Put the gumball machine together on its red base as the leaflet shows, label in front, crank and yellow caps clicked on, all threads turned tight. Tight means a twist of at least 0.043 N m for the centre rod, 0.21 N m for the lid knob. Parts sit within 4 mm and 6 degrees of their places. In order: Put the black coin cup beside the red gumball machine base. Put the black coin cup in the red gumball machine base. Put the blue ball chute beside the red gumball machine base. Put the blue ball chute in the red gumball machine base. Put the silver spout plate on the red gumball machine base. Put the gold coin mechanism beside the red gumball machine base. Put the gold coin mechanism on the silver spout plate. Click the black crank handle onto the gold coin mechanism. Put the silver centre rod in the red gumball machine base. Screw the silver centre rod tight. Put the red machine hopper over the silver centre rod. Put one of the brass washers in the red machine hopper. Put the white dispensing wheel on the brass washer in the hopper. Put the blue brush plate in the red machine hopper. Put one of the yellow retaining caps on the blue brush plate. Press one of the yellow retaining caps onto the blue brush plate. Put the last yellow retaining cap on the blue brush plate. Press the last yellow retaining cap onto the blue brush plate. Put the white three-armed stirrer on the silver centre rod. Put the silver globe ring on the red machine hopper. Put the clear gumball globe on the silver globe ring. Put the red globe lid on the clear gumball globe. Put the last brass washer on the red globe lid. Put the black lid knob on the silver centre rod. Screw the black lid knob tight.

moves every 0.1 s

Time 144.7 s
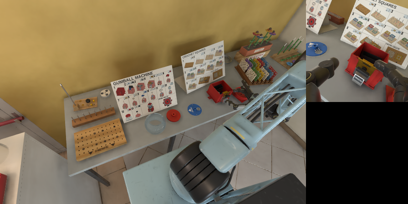C552 R634697415431533565561476576079t500448676i530625657m500550678r470622659e626575347

R491487514498477484500e473487526
R490488515499476483500e472487525
R489488515500476482500e471487524
R488488516501476482500
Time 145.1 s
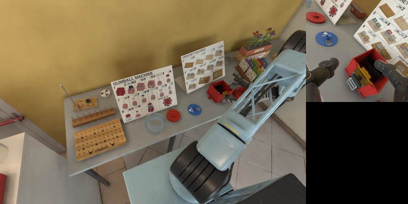C552 R630692420424551540526467591080t500448676i530625657m500550678r470622659e615570357

R487489517501475482500
R486491518501474482500
R486492518502474481500
R484494518503473480500
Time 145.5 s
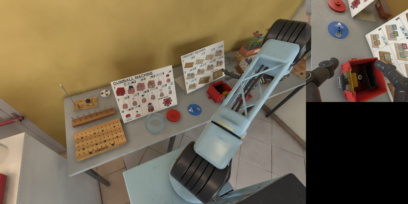C552 R625689427430570515483464592080t500448676i530625657m500550678r470622659e602565366

R483497518504472480500
R482500519505471480500
R482503519505471480500e457488519
R482505518506471480500e455487517
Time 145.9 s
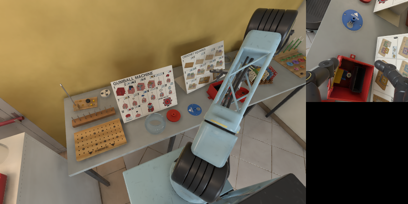C552 R619689434450586495439469573080t500448676i530625657m500550678r470622659e587559373

R482508516507470480500
R482511515507469480500
R483512514507469480500
R482514513508469481500
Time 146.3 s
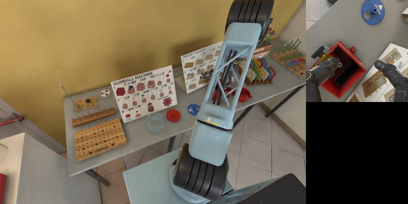C552 R613693441479597488408485537080t500448676i530625657m500550678r470622659e570554378

R482515510509469481500
R484516508509470482500
R485515507508472484500
R488514505506476487500e472494502
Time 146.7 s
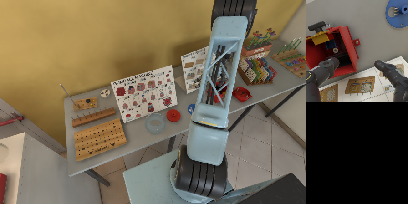C552 R607699445507600497400507494080t500448676i530625657m500550678r470622659e557549378

R491511503505481489500
R494507501503489493500
hold
R500501499501500500500
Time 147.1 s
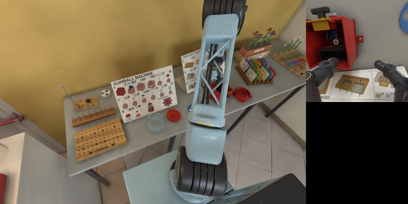C552 R605702446517598504404518477080t500448676i530625657m500550678r470622659e550548379

hold
hold
R501514501
R501527503
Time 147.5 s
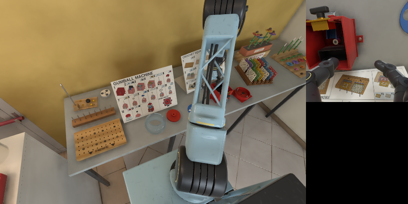C552 R605704447517598504404517477080t500448676i530625657m500550678r470622659e551549380

R501531503
R501524502
R500518499
R499515499
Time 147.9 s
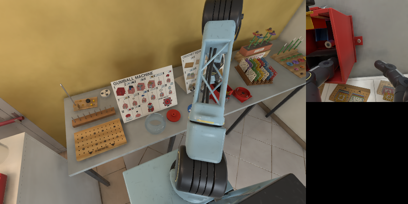C552 R605715447517599504404517477080t500448676i530625657m500550678r470622659e553556384

R497511499
R495506498
R494502498
R494500498
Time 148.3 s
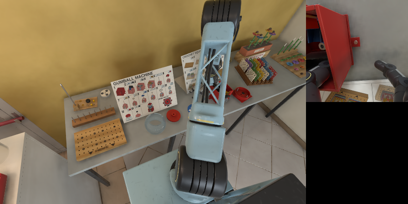C552 R604718447517598504404517477080t500447676i530625657m500550678r470622659e553558385

R496500498
hold
R502500501
R504498502
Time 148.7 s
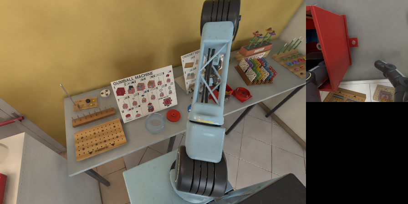C552 R603718447517598504404517477080t500447676i530625657m500550678r470622659e552557385

R505492502
R505485502
R504477501e495488493
R502472501e493484491
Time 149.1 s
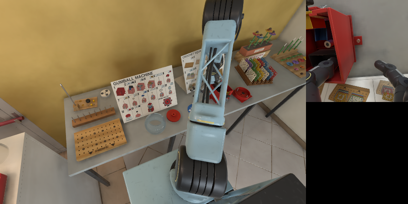C552 R605712447517598504404517477080t500447676i530625657m500550678r470622659e552555383

R500470500
R501471500
R501482499
R500493501
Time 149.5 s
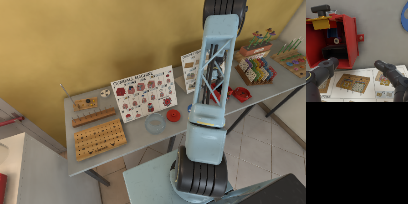C552 R605702448517598505404517477080t500447676i530625657m500550678r470622659e551548379

hold
hold
R500484500t500502500m500498500r500503498
R497467499t500505500m500495500
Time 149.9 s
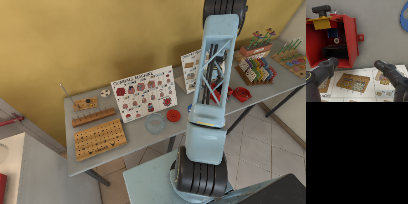C552 R605700447517599504404517477080t500447676i530625657m500550678r470623659e550547378

R486453496t500509500m500491500
R472452491t500511500m500489500
R457456488t500512500m500489500e466468471
R447462484t500512500m500489500
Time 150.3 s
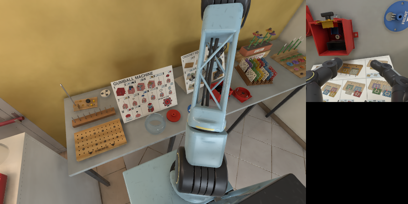C552 R595681445517598505404517477059t500457676i530625657m500539678r470624657e542534367

R440468482t500512500m500488500
R439472482498500501500t500512500m500488500
R437476483m500493500
R436479484498500502500t500508498i500498501m500488497r500498502
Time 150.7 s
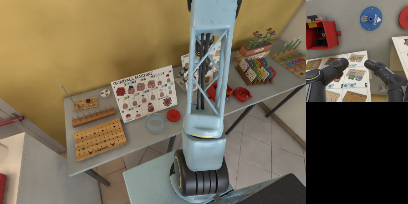C552 R570669438516599504404516477033t500470676i530625657m500526678r470625657e528523354

R434481484499500502500t500501500i500499500m500499500r500501500e473484474
R434482485499500502500t500503500i500501499m500498500e474486475
R433484486499500502500t500506499i500500501m500492498r500498501e477488477
R434485487498500502500t500517494i500495504m500475490r500495504e480491478
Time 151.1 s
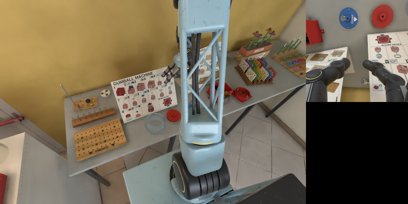C552 R543662432514599504404514477023t500474675i530625657m500521677r470624658e518517343

R434486488499500503500t500501501i500499500m500501501r500501499e481493481
R433487489t500497502i500503497r500503497e482494483
R432489490499500502500t500493503i500505496r500507494e483496486
R432490490499500502500i500505496r500505496e483498488
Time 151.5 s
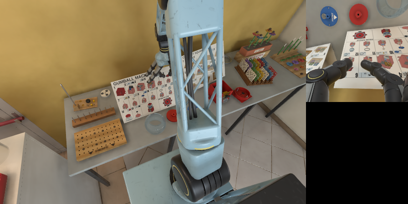C552 R515656427511599503403512477019t500477676i530621661m500520678r470620661e510514336

R432491491499500502500i500505496e482500490
R433491491499500503500i500503497r500502498e481501493
R432492492
R432493493499500502500r500501499
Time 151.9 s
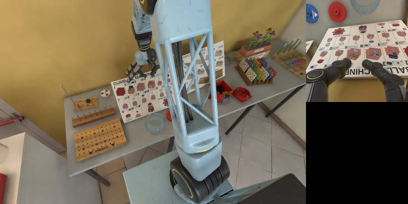C552 R487653424508600502403509477022t500476676i530624657m500521678r470624658e502514332

R432493493499500502500
R432494493499500503500
R432495493
R432496494500500502500
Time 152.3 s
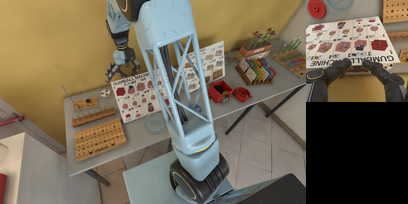C552 R458650421506600501403506477022t500476676i530625657m500521678r470624657e493517332

R431496494499500503500e473512501
R432496494e472514502
R432497494500500503500e472515504
R431499494
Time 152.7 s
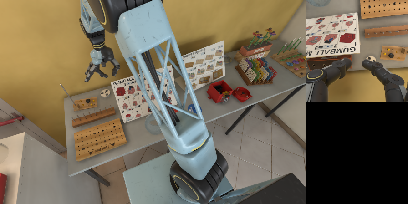C552 R430648419503600500403503477022t500476676i530625657m500522678r470624657e482522333

R431500494500500503500
R431500494
R432501495
R432503494500499502500
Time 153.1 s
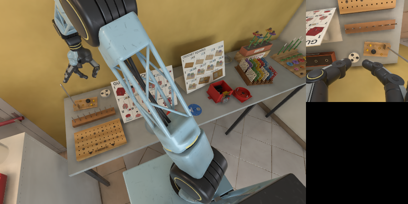C552 R401648417502600500403502477022t500476676i530625657m500522678r470624657e468532336

R431506493e463531506
R433508494500500501500e461535505
R437510494e463538505
R443512495e467538506
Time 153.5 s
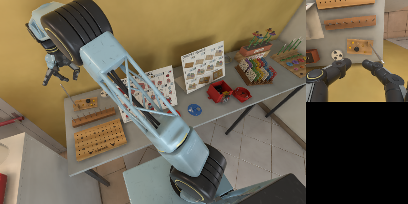C552 R374651414501600500403501477023t500476676i530625657m500522678r470624657e453546338

R453514496
R463514496
R480510498
R493503500
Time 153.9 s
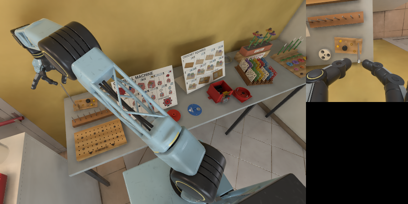C552 R358657412501600500403501477023t500476676i530625657m500522678r470624657e444559340

hold
hold
R498511504
R496522507
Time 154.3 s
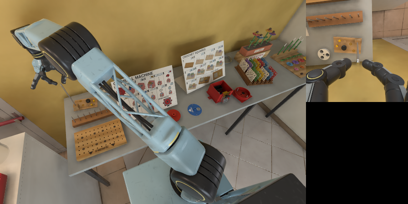C552 R357657413500600500403500477023t500476676i530625657m500522678r470624657e443559341

R496530507
R498530503
R500530500
R501530500
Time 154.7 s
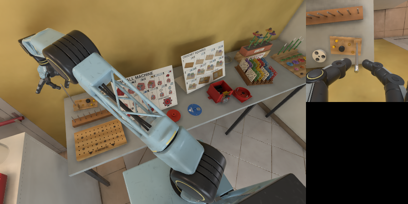C552 R356670414500600500403500477023t500476676i530625657m500522678r470624657e440566344

R501529500
R500526500
R500519500
R501515500
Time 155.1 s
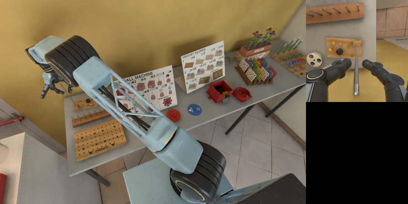C552 R356681414500600500403500477023t500476676i530625657m500522678r470624657e439570345

R500508500
hold
R500499500
hold
hold
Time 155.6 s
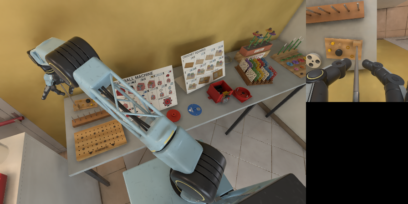C552 R356683414500600500403500477023t500476676i530625657m500522678r470624657e439571345

hold
Rt500504500m500496500
Rt500505500m500495500
Rt500505500m500495500
Rt500505500m500495500
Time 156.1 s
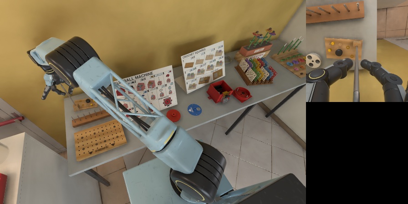C552 R356683414500600500403500477015t500480676i530625657m500517678r470624657e439571345

Rt500505500m500495500
Rt500505500m500495500
Rt500505500m500494500
Rt500502500m500498500
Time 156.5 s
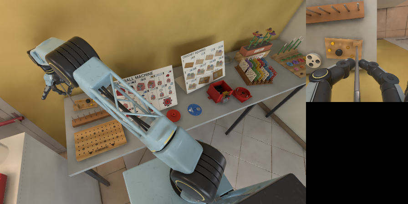C552 R356683414500600500403500477005t500485676i530625657m500513679r470624657e439571345

Rt500504498i500498502m500492496r500498501
Rt500509496i500493506m500485493r500494505
Rt500513494i500493506m500479490r500493506
Ri500492506m500481491r500492506
Rt500513495i500492506m500480491r500492506
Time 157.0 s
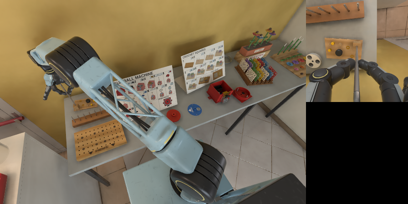C552 R356683414500600500403500477002t500486676i530618663m500511678r470617663e439571345

Ri500492506r500492506
Ri500492505r500492505
Ri500492505r500492505
Rt500513494i500492505r500492505
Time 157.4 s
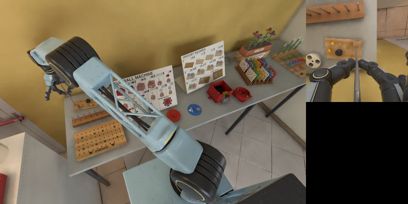C552 R356683414500600500403500477002t500486676i530608669m500511678r470607670e439571345

Ri500492505r500492505
Ri500492504r500492504
R501499500
Ri500496502r500496502
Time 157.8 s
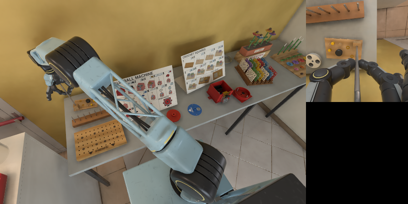C552 R356683414500600500403500477002t500486676i530598675m500511678r470598675e439571345

Ri500496502r500496501
hold
hold
R500490500
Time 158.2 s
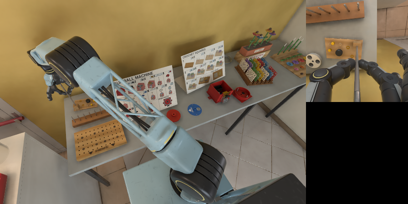C552 R356683414500600500403500477002t500486676i530595676m500511678r470594676e439571345

R500479500
R501465500
R504458500e507481492
R514452498e513470489
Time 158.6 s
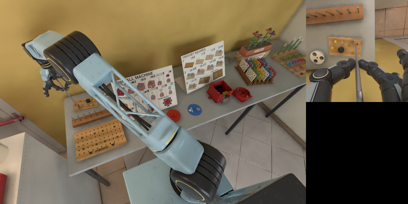C552 R357671414500600500403500477002t500486675i530595677m500511678r470594676e441565343

R526451495e520460486
R541455493e527452481
R552462491e532449479
R559469489
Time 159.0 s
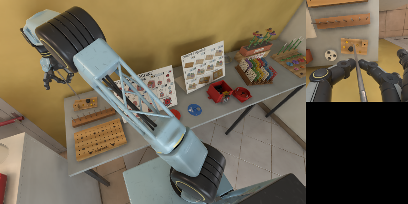C552 R372653412499600500403500477002t500486675i530595677m500511678r470594676e451546336

R562472488
R565476489499499499500
R566479489
R567481490500499499500
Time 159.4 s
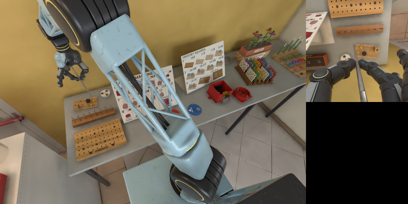C552 R397643407499600500403499476002t500486675i530595677m500511678r470594676e470527328

R568482490500499499500
R568484491e540472480
R568486493499499499500
R567488495499498499500
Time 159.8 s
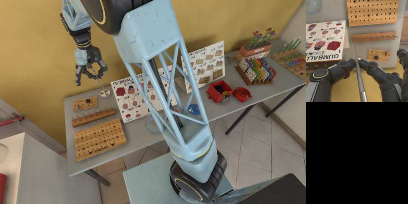C552 R425636403499600501403499475002t500486675i530595677m500511678r470594676e487514320

R569489496
R570491498500499499500
R569493500500499498500
R569494503
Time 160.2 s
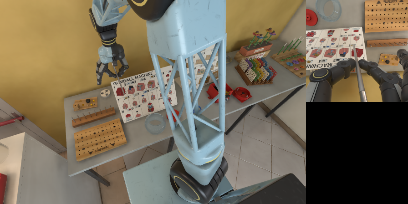C552 R453632402499600501404499473002t500486675i530595677m500511678r470594676e504507313

R569496506499499499500
R569497508
R569498509500499499500
R569499511500498499500
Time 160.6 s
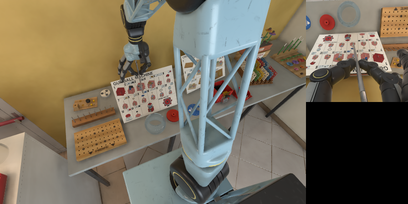C552 R482631404499600500404499471002t500486675i530595677m500511678r470594676e515504309

R568500513
R568501516500499499500
R567502516500499499500e506501507
R567502517500499499500
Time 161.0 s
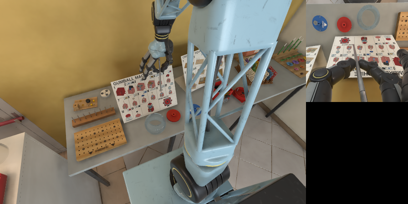C552 R510632410499600500405499469002t500486675i530595677m500511678r470594676e520504310

R566502518
R566503520500499499500
R566502520
R566502520501499499500
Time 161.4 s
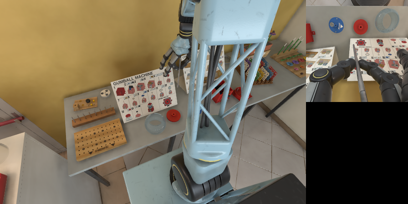C552 R537633417499600500405499467002t500486675i530595677m500511678r470594676e523506318

R566502521501499499500
R566502521
R566502521500499500500
R566503520e514513533
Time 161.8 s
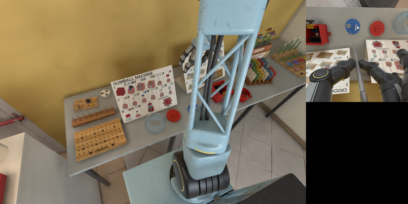C552 R565633426499600500406499466002t500486675i530595677m500511678r470594676e528510331

R566504520501499499500e515515534
R565504521501499499500e519517534
R565505521501499499500e524520534
R566508521501499499500e527522534
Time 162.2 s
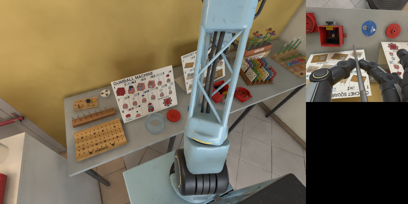C552 R592635434500600500407499464002t500486675i530595677m500511678r470594676e536517345

R565511521501499499500e530524534
R563516520501499499500e532527534
R560522518e533529532
R547531513501499500500t500511495m500479489e528527527
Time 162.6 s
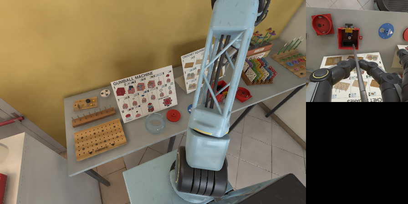C552 R618642442500600500407500463002t500486675i530595677m500511678r470594676e550529360

R531538509
R514538504
R504533501
R499519500
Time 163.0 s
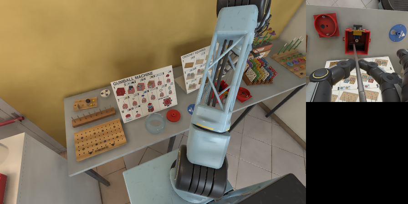C552 R627657444499600500407499462002t500486675i530595677m500511678r470594676e557537367

R498507499
R499500500
hold
hold
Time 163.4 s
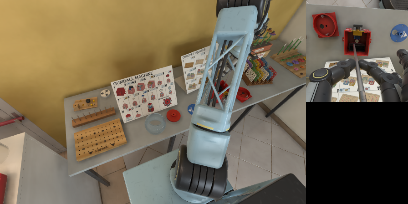C552 R627659444500600501407500462002t500486675i530595677m500511678r470594676e557538368

hold
R500509499498500504500
R501520500496500507500
R502532500496500506500
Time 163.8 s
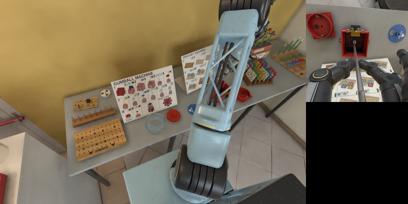C552 R627664444494600497408493463002t500486675i530595677m500511678r470594676e560541370

R500534501e508519514
R498529499e503514511
R499521499
R501512500
